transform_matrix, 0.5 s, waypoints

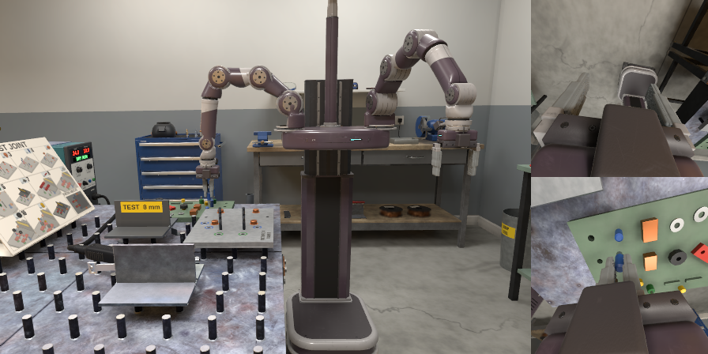R 65 -542 108, -1 -1 -100, 0 -100 1, 15. L 509 283 279, 0 0 -100, 0 -100 0, 94. Base. Camera 1580 -249 481, -98 -3 -19, -3 100 -2
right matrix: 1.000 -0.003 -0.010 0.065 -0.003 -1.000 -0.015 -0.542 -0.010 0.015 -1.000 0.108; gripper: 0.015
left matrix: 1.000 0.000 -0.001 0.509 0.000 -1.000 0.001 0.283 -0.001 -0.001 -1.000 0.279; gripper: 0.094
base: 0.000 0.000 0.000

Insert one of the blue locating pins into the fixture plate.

right matrix: 1.000 -0.003 -0.003 0.256 -0.003 -1.000 -0.013 -0.507 -0.003 0.013 -1.000 0.134; gripper: 0.007
left matrix: 1.000 0.000 -0.002 0.510 0.000 -1.000 -0.001 0.283 -0.002 0.001 -1.000 0.279
